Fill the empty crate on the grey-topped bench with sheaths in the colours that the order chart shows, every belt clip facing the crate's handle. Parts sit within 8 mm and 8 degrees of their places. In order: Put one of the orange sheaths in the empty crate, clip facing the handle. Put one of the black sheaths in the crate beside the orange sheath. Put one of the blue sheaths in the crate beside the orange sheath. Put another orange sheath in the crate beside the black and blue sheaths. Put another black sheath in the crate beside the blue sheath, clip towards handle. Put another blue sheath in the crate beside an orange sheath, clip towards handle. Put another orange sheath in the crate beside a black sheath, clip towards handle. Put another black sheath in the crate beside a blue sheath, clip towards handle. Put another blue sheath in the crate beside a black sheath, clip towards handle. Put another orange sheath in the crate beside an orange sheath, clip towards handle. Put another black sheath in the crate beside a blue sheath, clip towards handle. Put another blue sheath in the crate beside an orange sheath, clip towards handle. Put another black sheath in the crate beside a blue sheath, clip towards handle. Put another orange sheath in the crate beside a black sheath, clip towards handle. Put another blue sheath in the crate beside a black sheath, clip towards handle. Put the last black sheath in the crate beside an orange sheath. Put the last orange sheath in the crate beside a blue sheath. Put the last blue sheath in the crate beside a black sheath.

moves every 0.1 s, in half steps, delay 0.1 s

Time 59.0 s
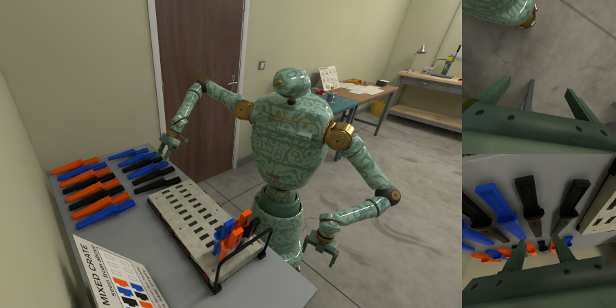C529 R416663514458581459570500429052e466582594 L609726419500600501582500443110e674651441

B502508476
B501504487
hold
hold
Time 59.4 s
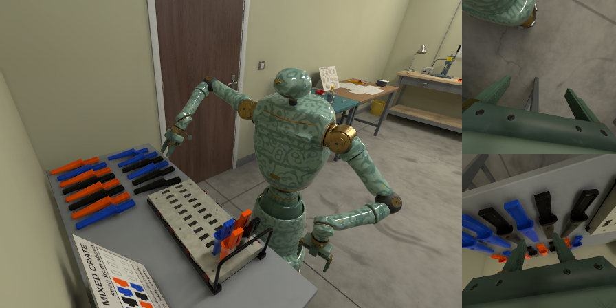C529 R418663525455581462565500424052e474582600 L602726415500600501577500436110e669651432

hold
hold
R507530484
R515562467500498500500
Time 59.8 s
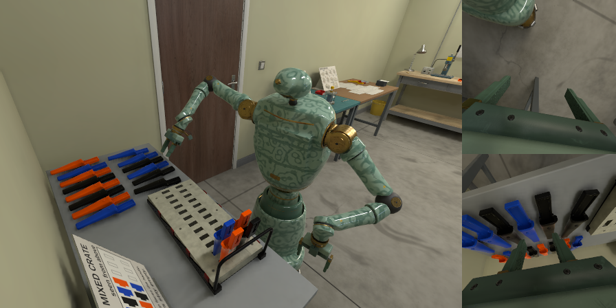C529 R418663525455581462565500424052e474582600 L602726415500600501577500436110e670651432

R514580469
R509582480499498502500
R506566492
R503542497500500500492
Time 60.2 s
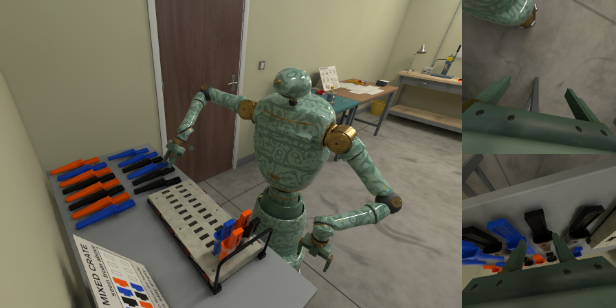C529 R421679519456581461566500425052e468597598 L602726415500600501577500436110e670651432

R503522499
R501510503
hold
hold
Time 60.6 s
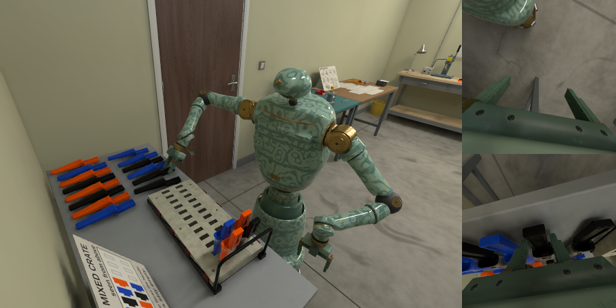C529 R421686518456581461566500425044e467602597 L603726415500600501577500436110e670651432

hold
R500498500500500500460
R500498500500500500460
R500498500498500499461
hold
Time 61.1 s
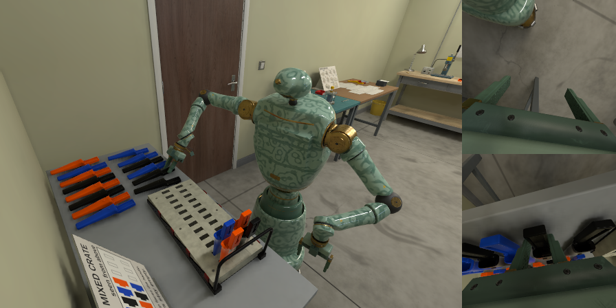C529 R421686518456581461566500425035e467602597 L603726415500600501577500437110e670651432

R501484498
R498456495499504497500
R487436481500510491500
R475430458500516485500
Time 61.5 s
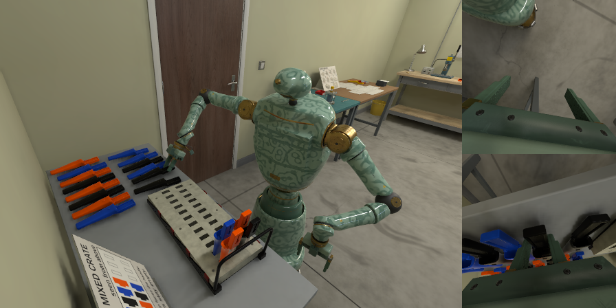C529 R421681518456581461565499424035e468599597 L602726415500600501577500437110e670651432

R467436437499518482500
R465442423498518481500
R469446413498518481500e465590414
R479450407498520481500e461562392
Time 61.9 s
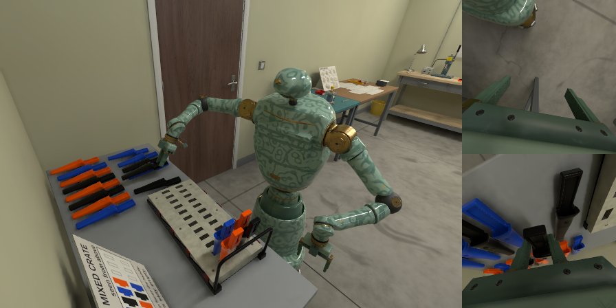C529 R414667505463586466554490416035e464613590 L602726415500600501577500436110e670651432

R490454401498520481500e464526387
R502460400498520481500e467494388
R513462398498520481500e472472393
R522464398498520479500e479464396
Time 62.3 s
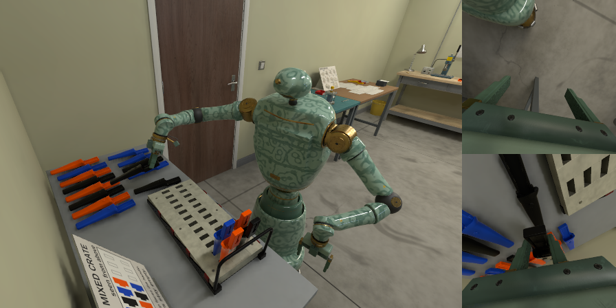C529 R412658483473591470538481410035e456620565 L602726415500600501577500436110e670651433

R530464400497522479500e488462400
R537464405497524479500e498468403
R547462407497524477500
R556464411497522477500
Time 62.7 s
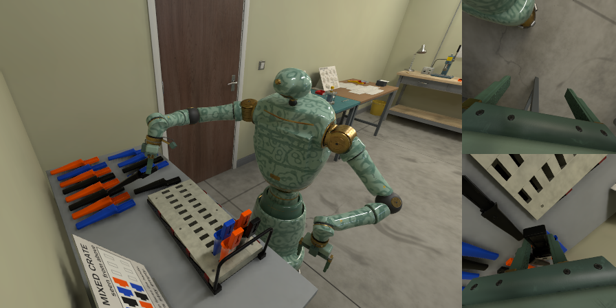C529 R419650461484595472518475405035e453612542 L603726415500600501577500437110e670651432

R563464414496522476500
R568466419496524476500
R575466422498524475500
R580466426498524475500
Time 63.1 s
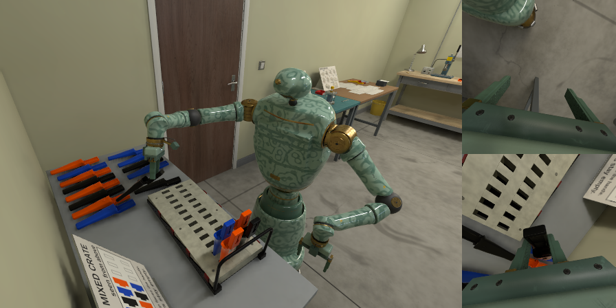C529 R432642442497596472496472404035e458607523 L602726415501600501577500436110e670651432

R582468430496524476500
R584468431496524476500e534496439
R588468432496524474500e539498439
R588472432496524474500
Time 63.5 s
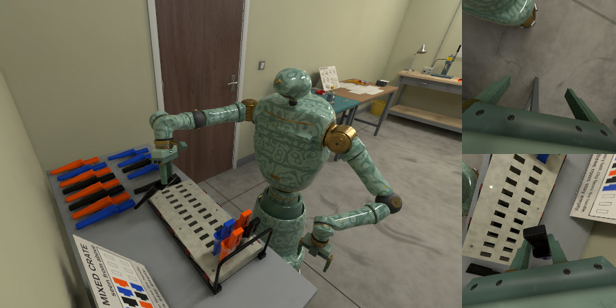C529 R451635425510595470472474407035e465604508 L602726415500600501577500436110e670651432

R590474433496524474500
R590476433496524474500
R586478432496526474500
R586482427496526474500
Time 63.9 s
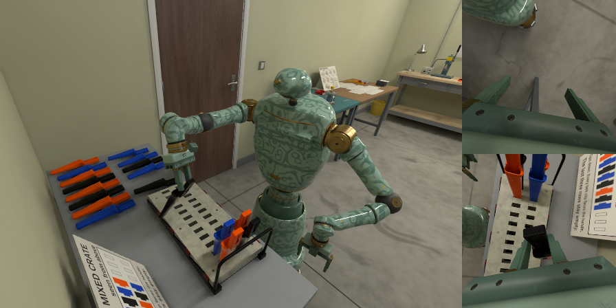C529 R471630410523591466451481415035e475602496 L603726415500600501577500437110e670651432

R581484429496524476500
R573488432496524476500
R560494441496524476500
R548498454496526474500
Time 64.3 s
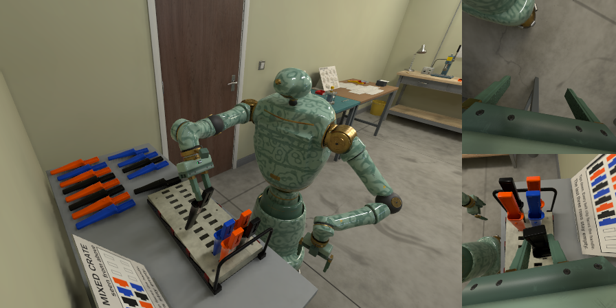C529 R489627395534585459432492427035e489599485 L603726415500600501577500437110e670651432

R528500471498520481500
R508500488497510492500
hold
hold
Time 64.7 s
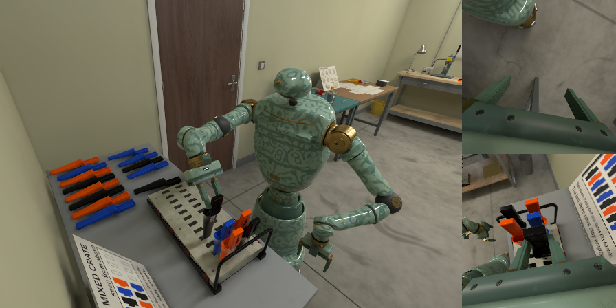C529 R496627388539579453422500437035e494600482 L603726415500600501577500436110e670651432

hold
hold
R501498503
R500498504
hold
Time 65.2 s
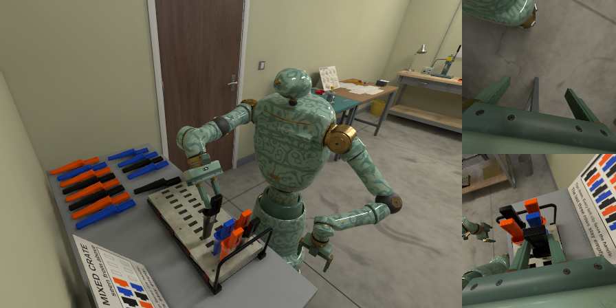C529 R496627388539579453422500437035e493600482 L603726415500600501577500437110e670651432

hold
hold
R512504492
R523508484
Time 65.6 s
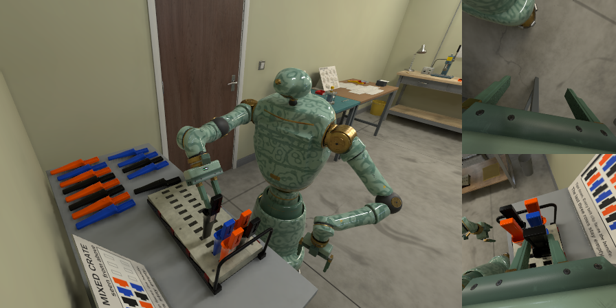C529 R496627388539579453422500437035e493601482 L603726415500600501577500436110e670651432

R525512485501498503500
R518518489501498503505
R506520496
R499520502
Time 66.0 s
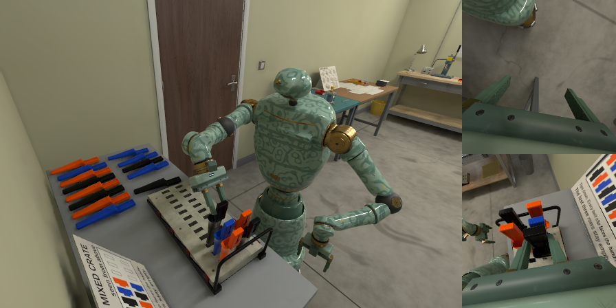C529 R501631385538580454423500436035e499599479 L603726415500600501577500437110e670651432

R496524505
R498528505
R498532505
R497532507e492536507
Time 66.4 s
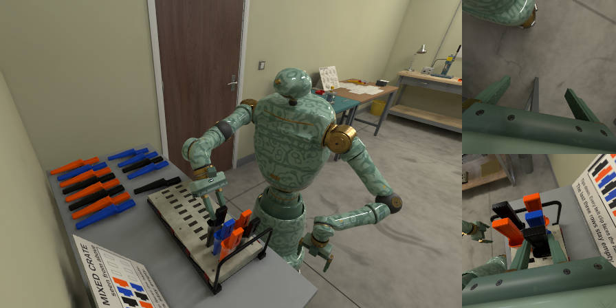C529 R500637386538580453423500436035e496604480 L603726415500600501577500437110e670651432

R498526505
R498518505
R498510504
hold
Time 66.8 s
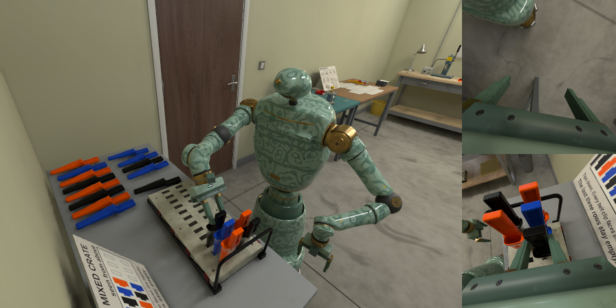C529 R499642386538579453423500436035e495610482 L603726415500600501577500437110e670651433

hold
R500504500500500500517
hold
hold
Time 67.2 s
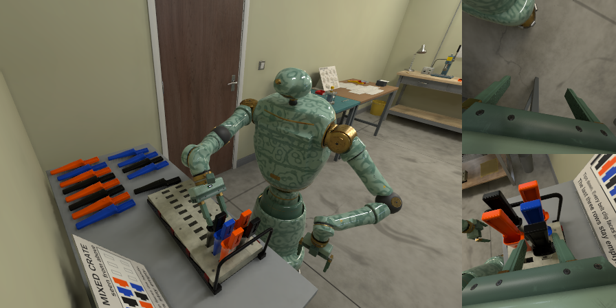C529 R499642386539579453423500436052e495611482 L603726415500600501577500437110e670651433

hold
R498496505
R477488522502496505500
R454482543502492510500
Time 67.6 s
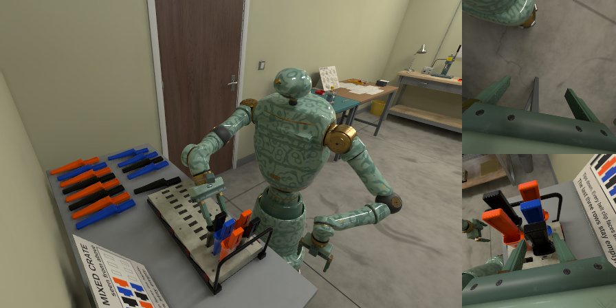C529 R498642387538580453423499436052e494611482 L603726415500600501577500437110e670651432

R439484558500486513500
R428494566502480519500
R421502572503478523500
R420506574503478523500
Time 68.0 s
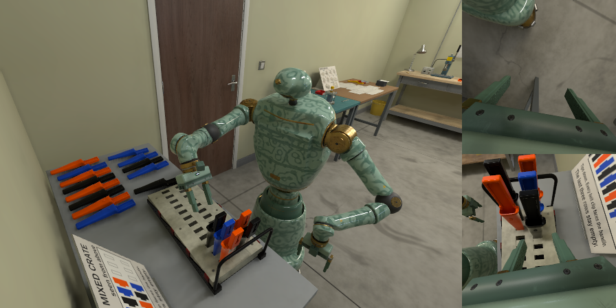C529 R483639400533585458432490427052e483612490 L602726415500600501577500437110e670651433

R420510574503476521500e454504547
R420512574503476523500
R420516574503476523500
R421516576503476523500
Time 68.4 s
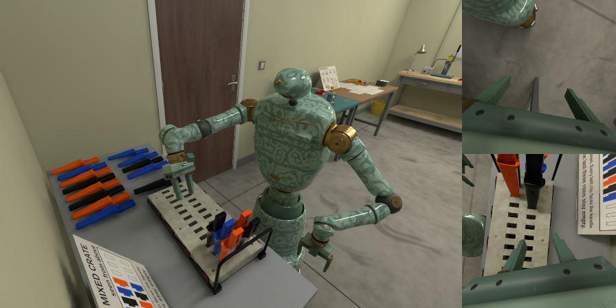C529 R466642416524590464448480417052e471613501 L603726415500600501577500437110e670651432

R421514576503478523500
R424516575503478523500
R424518575503478523500
R426520576503478521500e475504559
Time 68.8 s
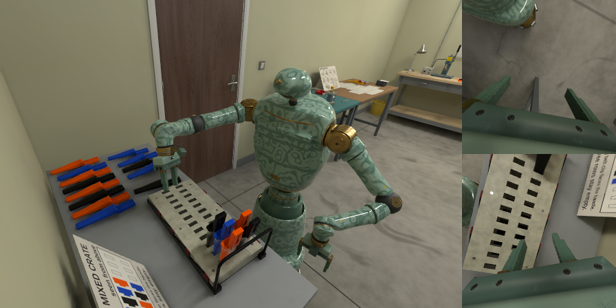C529 R448646432513594468468474409052e462613515 L603726415500600501577500437110e670651432

R428518577503478521500e477506560
R428518577503478523500e480504563
R429520578503478523500
R430520580503478523500
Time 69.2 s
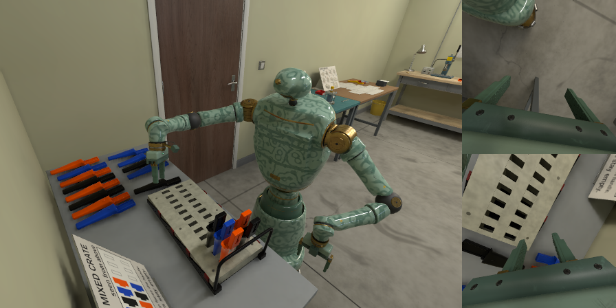C529 R431650449502596471489471405052e456614529 L602726415500600501577500437110e670651432

R435522580503478523500
R437522581503478523500
R440522585503478523500
R441522585503478523500
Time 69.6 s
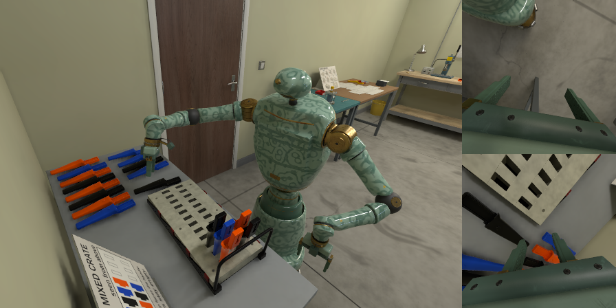C529 R416655467489595472511473404052e454614545 L602726415500600501577500437110e670651433

R446522585503478523500
R450524590503478523500
R456526592501478522500
R460524592501478522500
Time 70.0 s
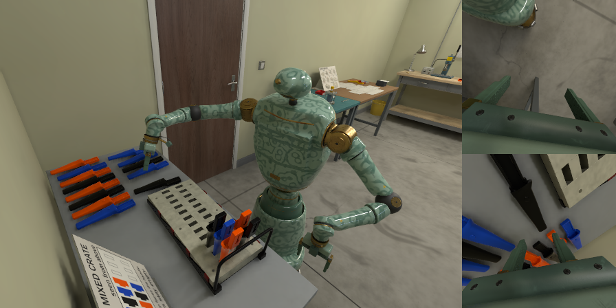C529 R404661487477593470532478408052e454615562 L602726415500600501577500437110e670651433

R470524594503478523500
R479526598503478523500
R495526599501478522500
R509524596501478522500
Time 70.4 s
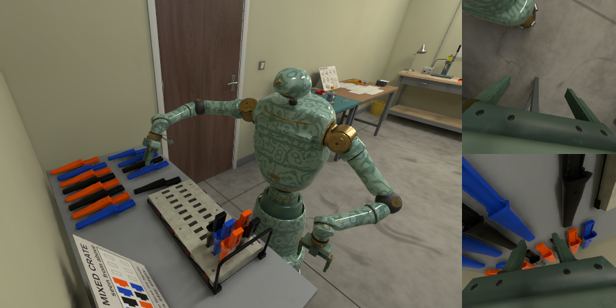C529 R398667508467588467551487415052e459612581 L602726415500600501577500437110e670651433

R525520590501478522500
R536518580502480521500
R542514563501484516500
R540512547499488511500
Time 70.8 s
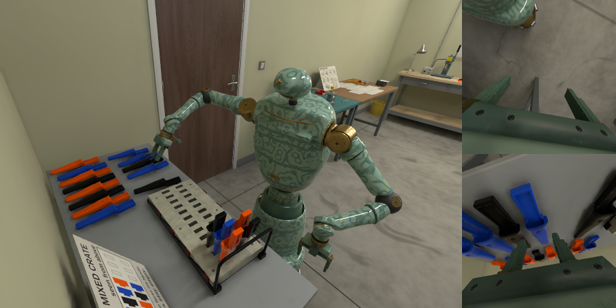C529 R404671527458582462565498424052e469600599 L603726415500600501577500437110e670651433

R525506527
hold
hold
R501500498
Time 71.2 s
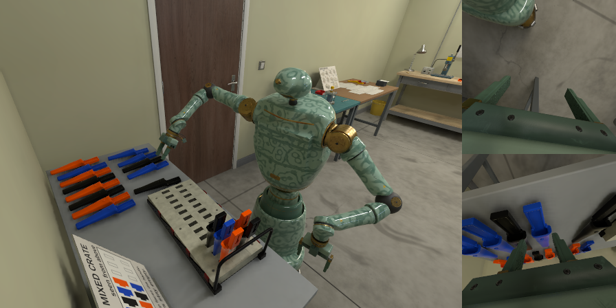C529 R409673532457581460568500427052e473593603 L603726415500600501577500437110e670651433

hold
hold
R500534500
R502564501501500503500
R502562501
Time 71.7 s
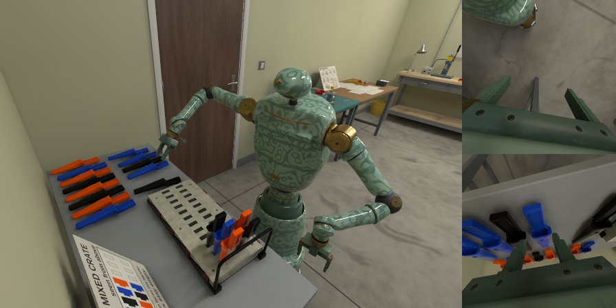C529 R409675532457581460568500427052e472595602 L603726415500600501577500436110e670651433

R502540501500500500492
R501520503
R501510503
hold
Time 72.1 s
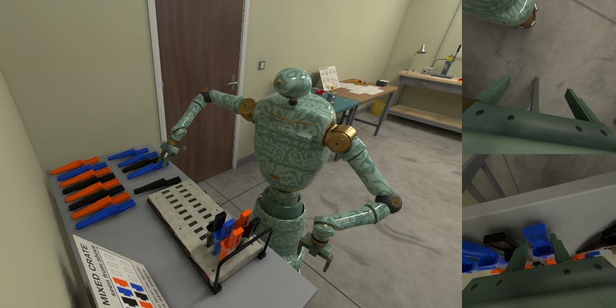C529 R409685532457581460568500427044e470599600 L603726415500600501577500436110e670651433

R500500500
R500498500500500500460
R500498500500500500460
R500498500500500500490
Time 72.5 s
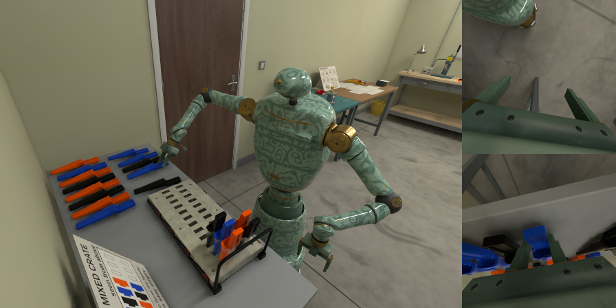C529 R409686532457581460568500427035e470600600 L603726415500600501577500437110e670651433

R500498500500500500490
R500494500500500500490
R501470498499502497500
R497442492498506495500
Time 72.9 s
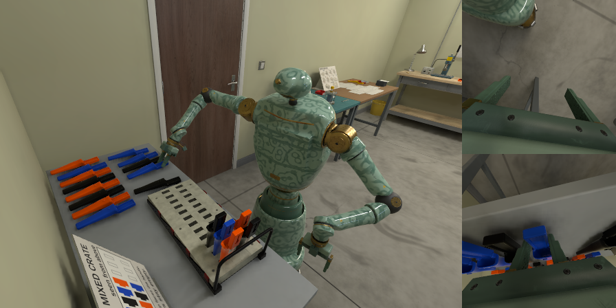C529 R409685532457581460568500426035e470599600 L602726415500600501577500437110e670651433

R491428472499514488500
R486426450500518480500
R486432430497520477500
R492438417497522477500
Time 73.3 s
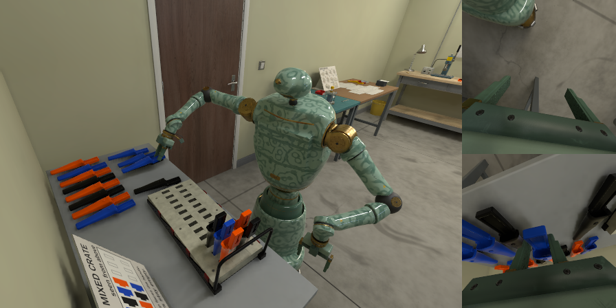C529 R406669524462585464559492419035e469598599 L603726415500600501577500437110e670651433

R503444411498522479500
R514450405498522479500
R526458404498520479500
R537466405498520479500
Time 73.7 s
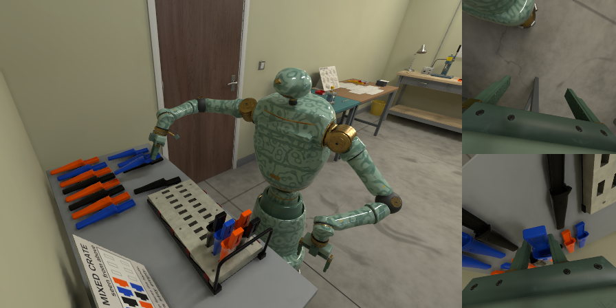C529 R408658503472591468542482411035e461610586 L602726415500600501577500436110e670651433

R548468405498520479500
R553468408498520479500
R556470411498520479500
R560470415498520479500
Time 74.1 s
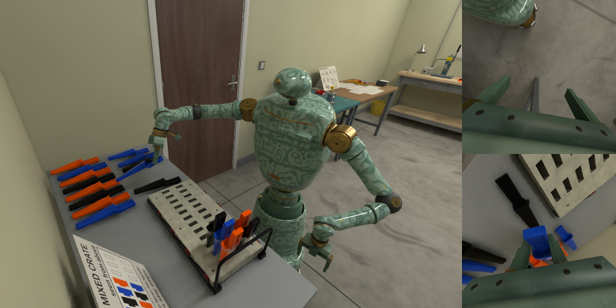C529 R419651482482594471524476406035e455615566 L602726415501600501577500436110e669651433

R566468418497522479500
R570468420497522477500
R575470422497520477500
R577470423497520479500
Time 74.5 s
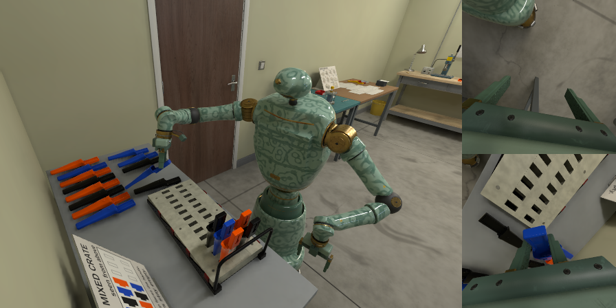C529 R434644464494596472503472404035e453614548 L603726415501600501577500437110e670651433

R579470428497520479500
R582470432497520477500
R584472431497522477500
R584472431498522479500e522504427
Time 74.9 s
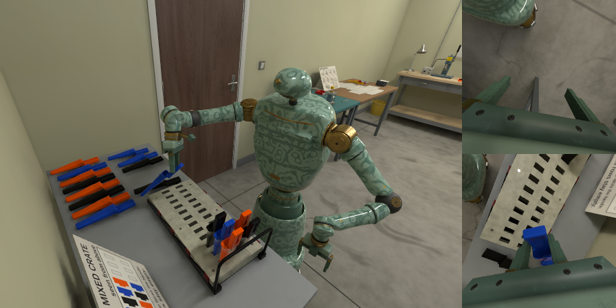C529 R452638448506596471483472405035e455613532 L602726415500600501577500437110e670651433

R586472432498520479500
R587476434497520477500
R587476434497522477500e527496440
R585478433497522479500
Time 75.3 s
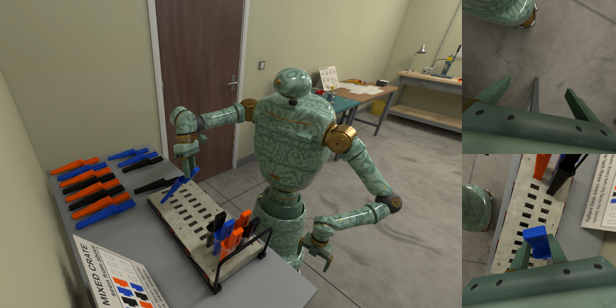C529 R471632433517593469463477410035e461613517 L603726415500600501577500436110e670651433

R587478430497522479500
R587480430496522476500
R587484430496522476500
R583488428497522479500
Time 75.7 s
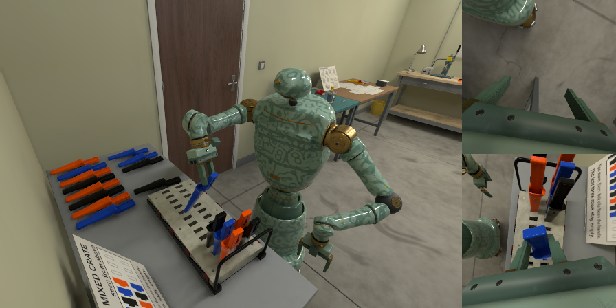C529 R491628417527589464444484419035e470613503 L603726415500600501577500437110e670651432

R578492430497522479500
R570492437495522478500
R556498449496524476500e537512473
R539500463497522477500e522512486
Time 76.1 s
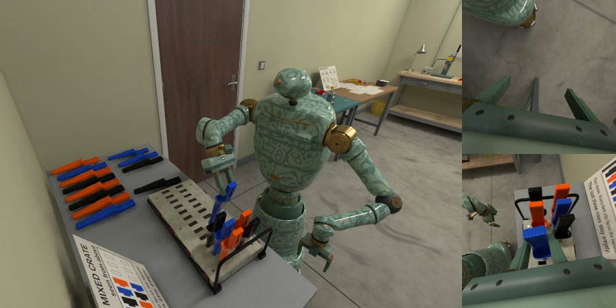C529 R508627403536583457429494430035e482614491 L603726415500600501577500437110e670651432

R522502481498514486500e509512495
hold
hold
hold
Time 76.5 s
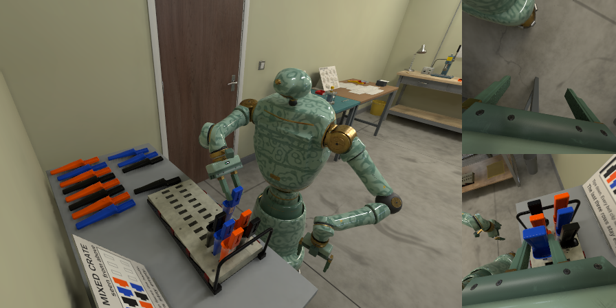C529 R512627399539579453423500436035e485616489 L602726415500600501577500437110e670651432

R507512490
R514526480500500500505
R511526485
R504522495498500499500
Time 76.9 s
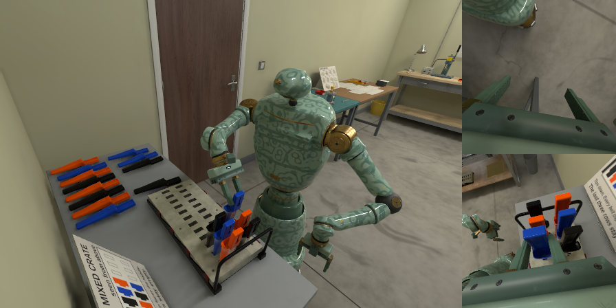C529 R514631396539579453423500436035e486617488 L603726415500600501577500437110e670651432

R498524504
R496526505
R498530505
R498532505
